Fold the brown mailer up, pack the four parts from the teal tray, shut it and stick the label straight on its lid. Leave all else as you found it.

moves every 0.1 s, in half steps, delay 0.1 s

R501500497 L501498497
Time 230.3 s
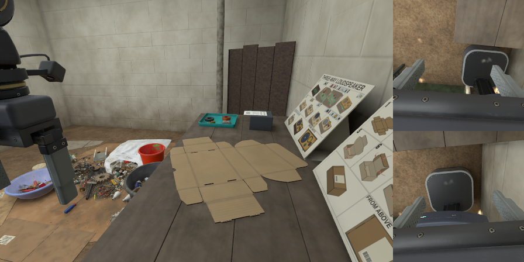C521 R543549258500600500597500476110e571466189 L441543306500600500597500476110e425470231

R501504497 L501504497
R501518497e501518502 L499518498e501518502
R499530498e500534500 L499532498e500536500
R499534498e499540498 L501534497e500540500
R499522498e499526498 L501520497e500526500
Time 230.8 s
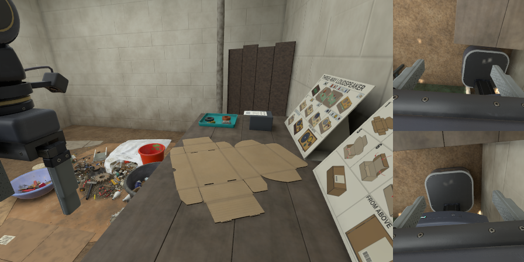C521 R542555258500600500597500476110e571472189 L441549306500600500597500476110e425475231

R501508497
hold
hold
hold
hold
B500502498
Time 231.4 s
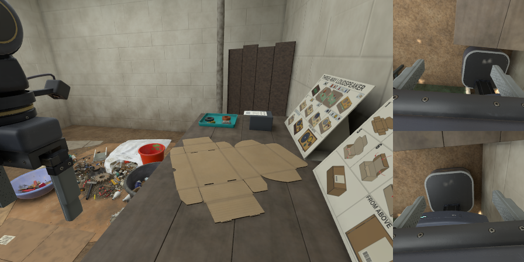C521 R543556258500600500597500476110e571473189 L441550306500600500597500476110e425476231

B500507495
B499513490
B499519486
B499524482
B500529478
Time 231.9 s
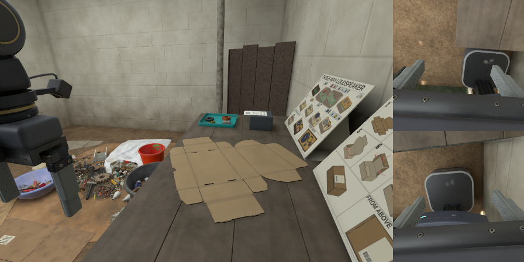C521 R538556257500600500596500472110e564473187 L439550309500600500596500472110e419476235

B500534474
B499538471
B499543467
B499549463
B500553460
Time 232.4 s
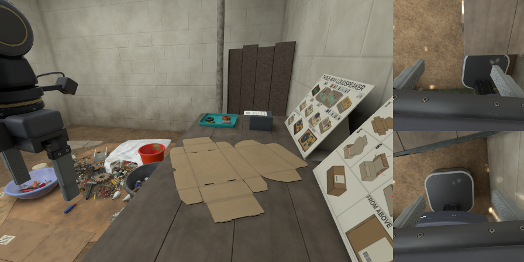C521 R528556257500600500593500463110e549473185 L435550318500600500593500463110e409476245

B500556457
B500559454
B500562452
B500566449
B500570447
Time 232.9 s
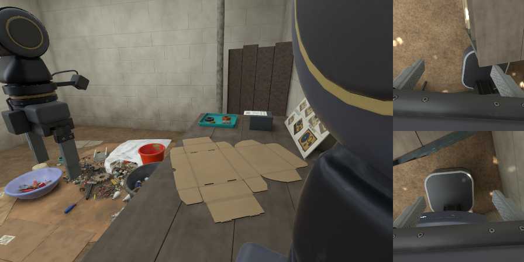C521 R511556258500600500585500448110e520473184 L429550335500600500585500448110e392476266

B500571446
B500574444
B501574443
L499498498 B501576441
B501577441
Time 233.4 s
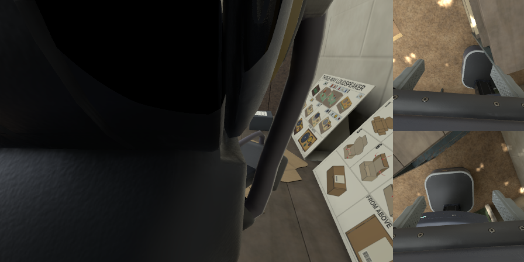C521 R488556266500600500571500430110e478473192 L426550359500600500571500430110e373476303

B500577442
B500575443
B501574443
B501575442
B501574443
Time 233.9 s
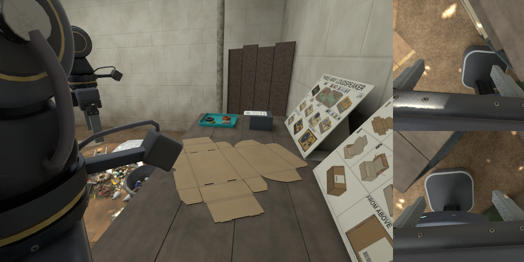C521 R469556277500600500555500416110e443473207 L428550381500600500555500416110e365476338

B500572445
B500570447
B500567448
B500565450
B500561454
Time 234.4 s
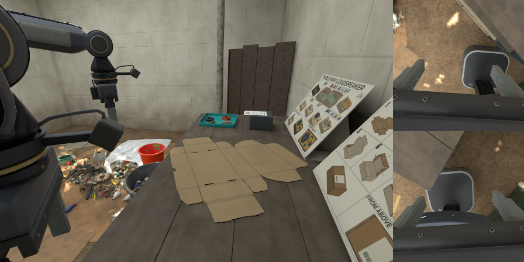C521 R454556290500600500538500407110e415473227 L434550401500600500537500407110e363476370

B500558456
B500553460
B499549462
B499544466
B499540469
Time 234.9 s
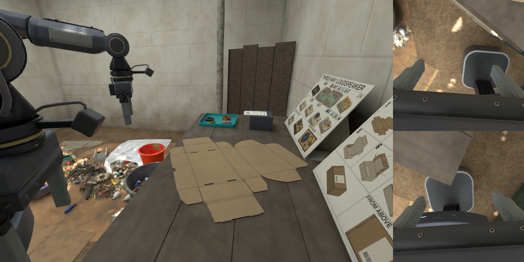C521 R444556302500600500524500403110e396473245 L440550414500600500523500403110e366476394

B500535473
B499529478
B499524482
B499519485
B500513489
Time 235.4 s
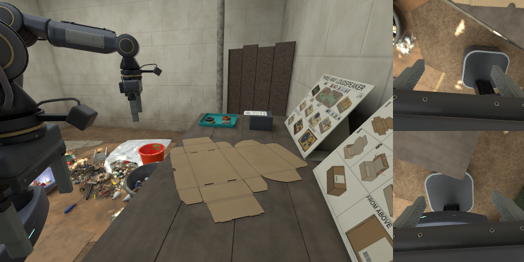C521 R440556309500600500516500401110e389473255 L445550421500600500516500401110e369476406

B500508494
hold
hold
hold
B500501499
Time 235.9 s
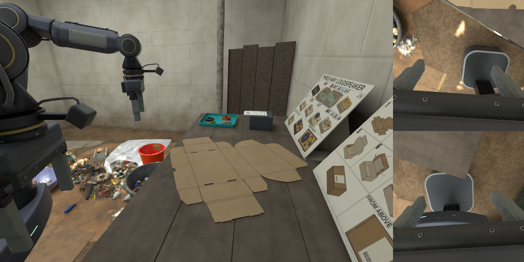C521 R440556310500600500515500401110e387473258 L446550422500600500514500401110e370476409

B502506497
B505514493
B509522488
B513531483
B516538480
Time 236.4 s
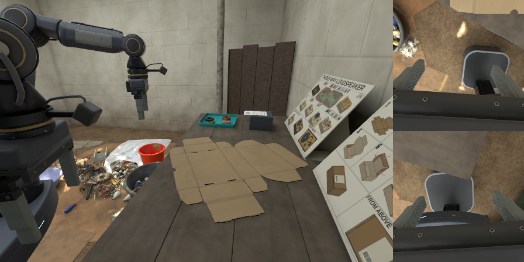C521 R441556316500600500511500401110e387473266 L451550428500600500511500401110e375476418

B519545476
B522552472
B524557469
B526560467
B527562466
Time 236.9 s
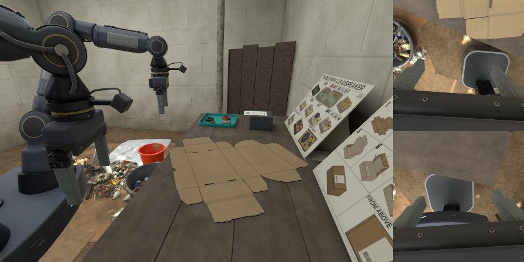C521 R447556333500600500502500400110e388473285 L467550444500600500502500400110e388476437

B528566465
B527565465
B527564465
B527563466
B526561468
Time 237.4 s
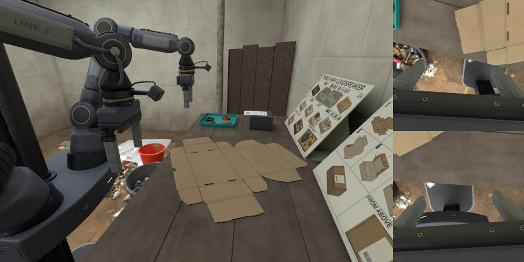C521 R458556356500600500489500401110e393473316 L492550463500600500489500401110e413476466

B524557469
B522552471
B520546475
B517540479
B513532483
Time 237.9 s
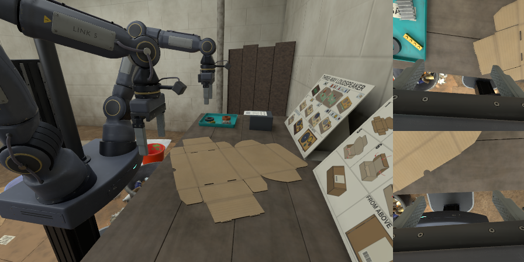C521 R470556375500600500478500402110e402473344 L516550477500600500478500402110e440476492

B509524487
B506515492
B503506496
hold
hold
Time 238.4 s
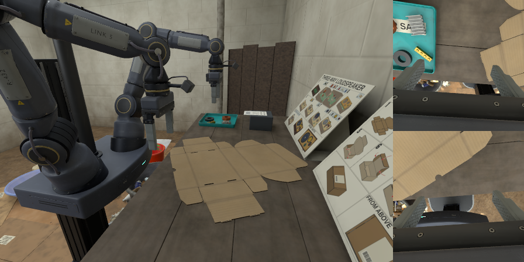C521 R473556378500600500476500403110e404473350 L522550479500600500475500403110e447476496

hold
hold
hold
hold
R512514487500492500460 L469518464500492500460
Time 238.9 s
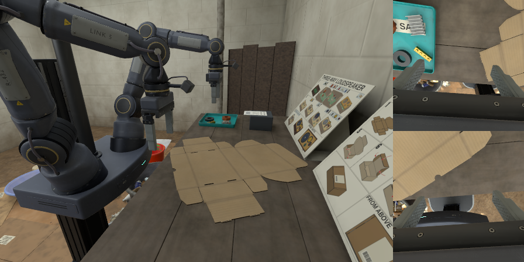C521 R473556378500600500476500403110e404473350 L522550479500600500475500403110e447476496

R526530476500484500460 L437538429500484500460
R533538468500482500460 L423546409500482500460
R533536468500482500500 L424546411500480500500
R534536469499480498500 L423546414500480500460
R534536469499480498460 L422546412499480498460
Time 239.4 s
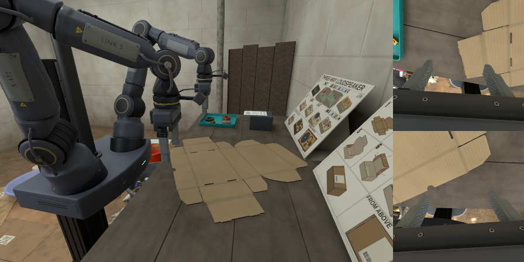C521 R481565371499600500491500400085e413474350 L504562458500600501491501400068e441474495

R532536470501482497460 L422546412497482499460
R532536470502482499460 L424546413498482501460
R532538470500482500460 L426548416498480501460
R529540474499482498460 L432550422500482500500
R523548479499486498500 L441556436500486500500
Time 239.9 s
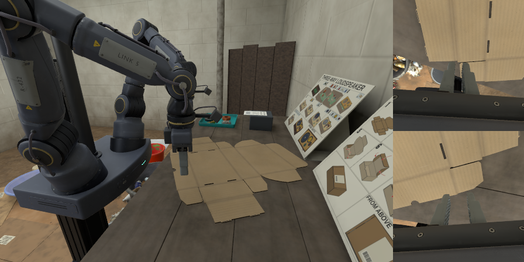C521 R490574364500600500506500400020e422477349 L487573438500600500507500400004e444474491

R518554482500490500500 L454560449498488501500
R511558490500494500500 L473562469498492501500
R504558496499496498500 L486562485
R500546500 L493548495
R498532501 L496532500
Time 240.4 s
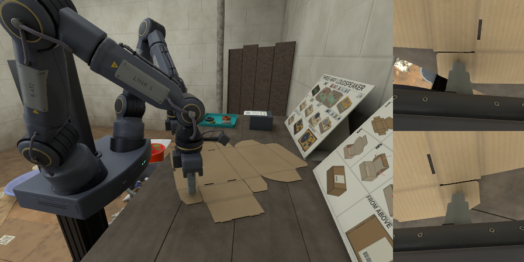C521 R493590361500600500514500401000e433483347 L479590428500600500514500401000e454476478

R498516501 L498516501
hold
hold
R479514506501508502500 L498514510501508502500
R459512512501518502500 L498512519501516502500
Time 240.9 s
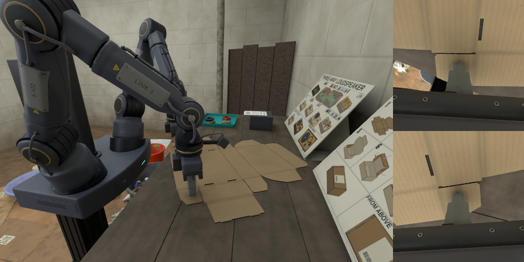C521 R493590361501600500514500401000e433483347 L479590428501600500513500401000e455476477

R437512521502524504500 L501512529500524500500
R432512525501526502500 L503512532500526500500
R429512529502528504500 L507512537502528499500
R432512530500530504500 L514512536503530501500
R439512531500530504500 L522512534503530501500
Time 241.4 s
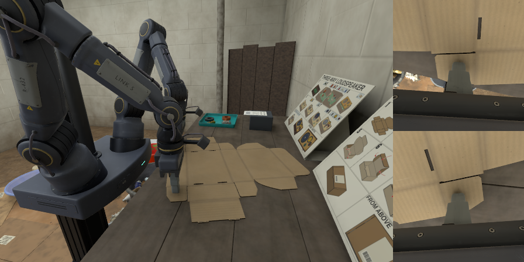C521 R479590366502600500489500401000e424478350 L480590434500600499489499401000e454476483

R445512532502530504500 L531512529502530499500
R455512532502530504500 L535512525502530499500
R465512529502526504500 L537512520502526499500
R471510526502522504500 L537510515501522497500
R475510522501518502500 L533508512501518497500
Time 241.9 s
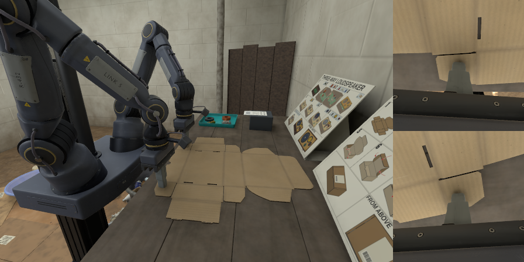C521 R470590372501600500466500406000e419475353 L487590438500600499465499406000e456478486

R483508515501512502500 L522508509502510499500
hold
hold
R495508503
R496506500 L504506507
R495492485501496502500 L505492520499496498500
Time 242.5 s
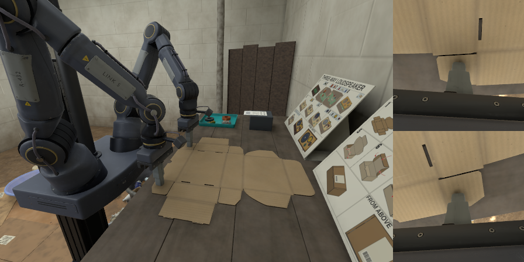C521 R469590374501600500461500408000e418475353 L490590439500600500461500408000e457478486

R494478462499490503500 L509478536499488498500
R498480434500482500500 L509480554502480499500
R499496418500476500500 L510494564502476499500
R499514445500482500500 L506514544500484500500
R500522482 L501522515
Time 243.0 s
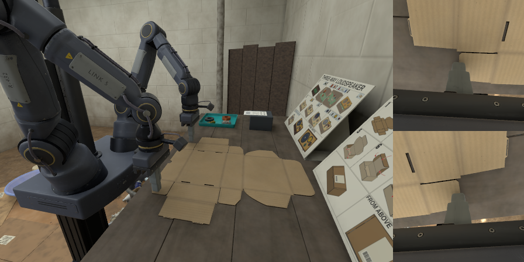C521 R469588361500600500472500404000e413475349 L492588449500600500473500404000e452477491

R502516508 L497516495
R500506513 L496506488
R500500513 L495500489
L496498493
R501496506 L496494493
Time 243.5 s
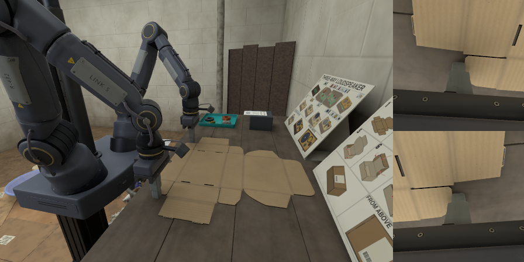C521 R469591360500600500475500403000e416476349 L492591449500600500475500403000e454477490

R501490506 L496490493
R502482508 L496482493
R501474511 L497474490
R503466514 L495466487
R504460521 L495460480
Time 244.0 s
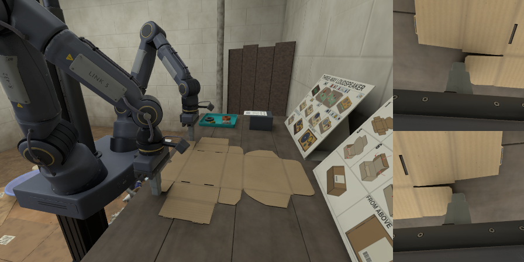C521 R469587361500600499475499403000e413475349 L492587449500600501475501403000e450476491

R506458530 L492458471
R508460538 L488458463
R511466544 L486466455
R513474552 L485474449
R514484558 L484484446
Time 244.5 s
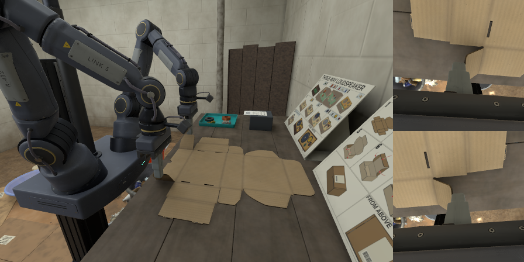C521 R471576369500600500475499403000e410474351 L490576441500600500475500403000e448475490

R514496558 L485496445
R515508555508500498500 L485508445492500502500
R514520554516500496500 L485520445484500504500
R513532547520500495500 L486530451480500505500
R508536543519500493500 L485534458480502505500
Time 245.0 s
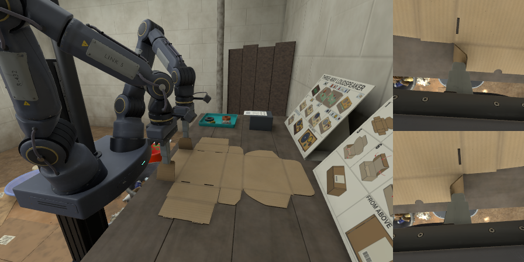C521 R475576382501600505475505403000e415474353 L487577428499600495476495403000e451476486

R506540535519500493500 L487540466482500505500
R505542527518500495500 L490542476482500505500
R504538516 L495538485487500502500
R499530507504500498500 L497530495
R496518502 L498518501
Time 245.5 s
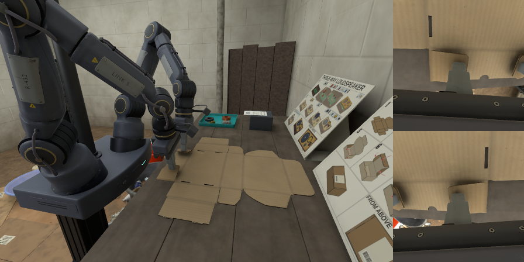C521 R477588390505598520476520405000e423477352 L485588420495598480476479405000e459479483

R497508499 L498508501
R497508499
L498508501
hold
R496502497 L497500504503500501500
R494472488491500505500 L500470513510500497500
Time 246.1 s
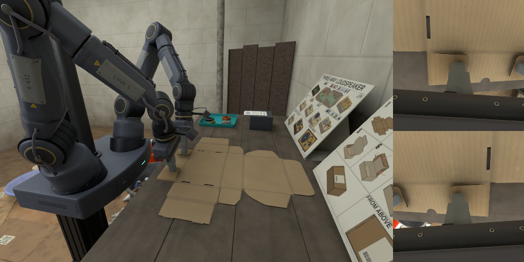C521 R477588390506598520476521405000e423477352 L485588419495598479476479405000e459479483

R491436473483500506500 L505436527518500495500
R493418459476500505500 L514420540523500493500
R498430443474500506500 L528430551526500494500
R522464424480500505500 L558462553520500495500
R549492410488500504500 L588490554512500496500
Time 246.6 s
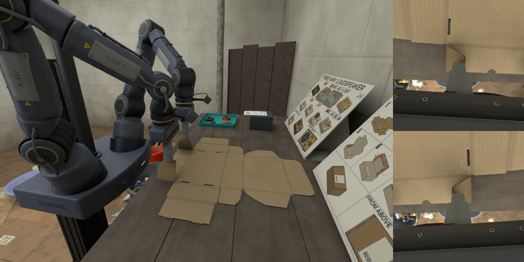C521 R476575382502600505475506403000e414474353 L488575427499600495475495403000e451476486

R569512402 L608512550e551522499
R579520408 L613522542
R590530416 L619530527
R598534432 L619534509
R603538439 L620538502
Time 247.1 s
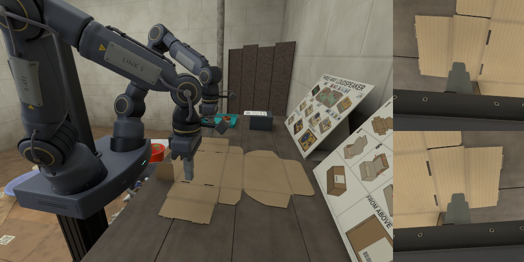C521 R495577358499600501475500403000e428479350 L516577439500600500475500403000e464481485

R597536444 L613536501
R559522466 L568522501
R522506486 L525506501
L499496498
hold
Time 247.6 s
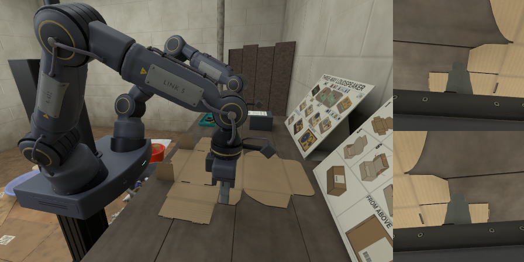C521 R514584347499600501475500403000e444490348 L538584440500600500475500403000e478492479

hold
hold
R498500501
hold
L497498499
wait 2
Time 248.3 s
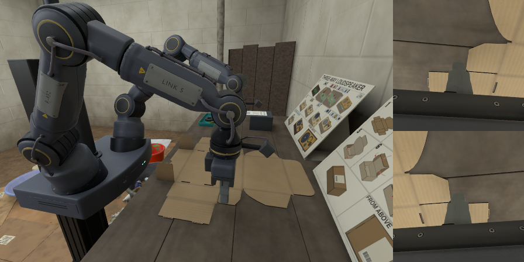C521 R514584347500600500475500403000e444490348 L538584439500600500475500403000e478492479

hold
R504514500 L504516498
R510530497 L508532498
R508534498 L508534498
R503524501 L501522497
R500510509 L495508491
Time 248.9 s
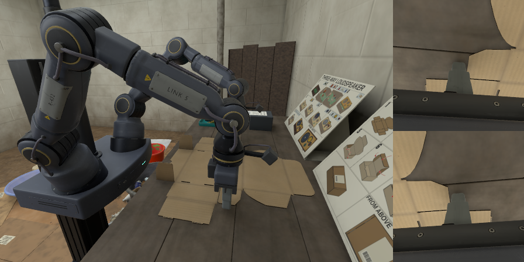C521 R516589347500600500475500403000e447492348 L539589439500600500475500403000e481495478

R500502513 L494502488
R502500513 L496498488
R500498509 L496498493
R502494508 L497494495
R500490509 L496490496
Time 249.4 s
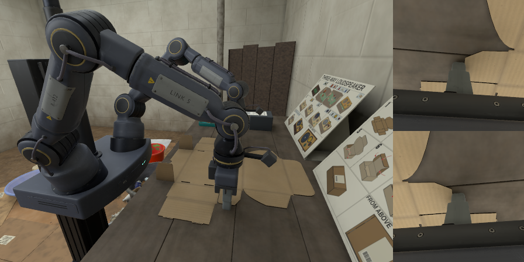C521 R516591348500600500475500403000e448492349 L539591437500600501475501403000e481495476

R500480509 L496480493
R501472511 L495472489
R503464514 L495464485
R504460521 L492460479
R505458529 L490458471
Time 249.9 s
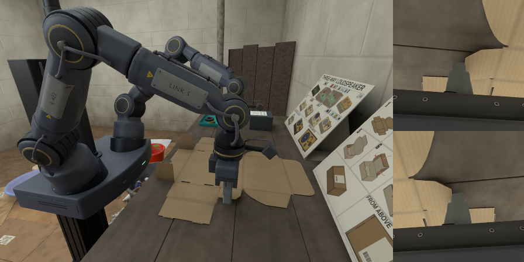C521 R516586349500600499475499403000e446491349 L538586436501600501475501403000e480493476

R508458538 L488458463
R511464548 L485464454
R512472555 L485472447
R513484556 L484484446
R514496558 L484496446498500501500
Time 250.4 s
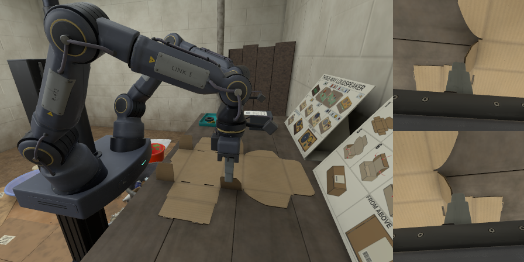C521 R518576358500600500475500403000e445488354 L536575427501600500475501403000e477491472

R514506558508500498500 L484508446492500502500
R512514555515500495500 L485518449485500505500
R511524548519500493500 L485530454480500505500
R510532542520500495500 L488538459482500505500
R506540535520500495500 L488546468482500505500
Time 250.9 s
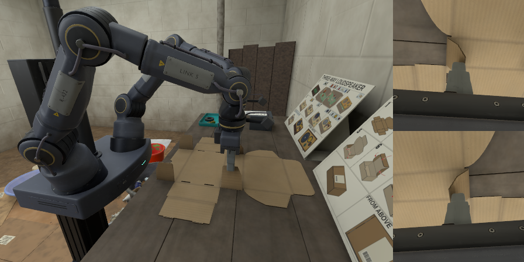C521 R522579373503599510475511404000e449491356 L532579412497599490475489404000e480494468

R505544527518500495500 L491544473482500505500
R501538515 L494540488487500502500e522522512
R498530505504500498500 L497530495
R498516501 L498516501
R497508499 L498508501
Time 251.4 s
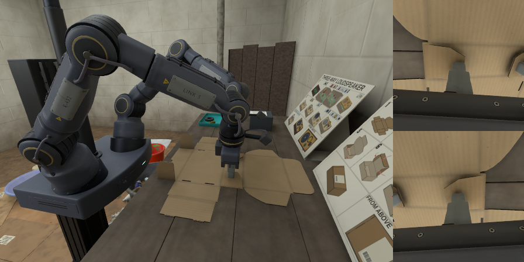C521 R523588378506598520475521405000e452494353 L531588407495598479476479405000e484498470

hold
R497508499 L498508501
R497506499
R498502496 L499502503503500501500
R495478491493500504500 L500480509506500499500
R493452481487500505500 L502454517512500496500
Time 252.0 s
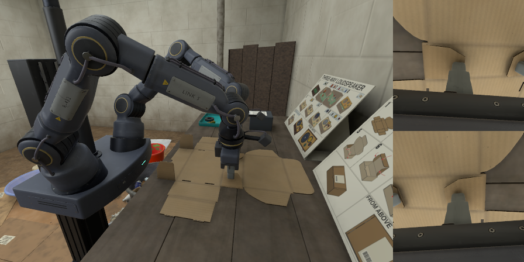C521 R523588378506598521476521405000e452494353 L531588407495598480476479405000e484498470

R492436479484500504500 L501436524515500495500
R487438475484500504500 L501438529518500495500
R480446465480500505500 L500446540521500496500
R474454457479500506500 L500454549522500495500
R481474471486500503500 L498472532513500495500
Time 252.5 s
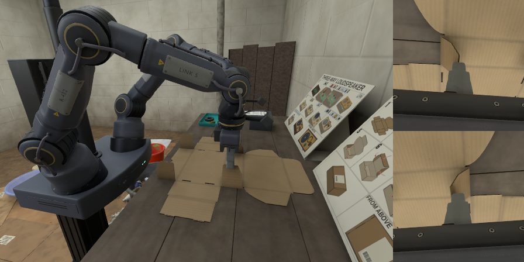C521 R520574370501600504475505403000e446488357 L532574416499600496475496403000e477491469

L497490513
R499500498
hold
hold
hold
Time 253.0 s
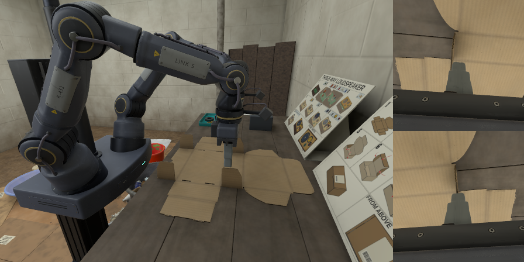C521 R519572367500600500475500403000e445487358 L532572419500600500475500403000e476490469

R496498502
hold
R496498502 L496498502
hold
hold
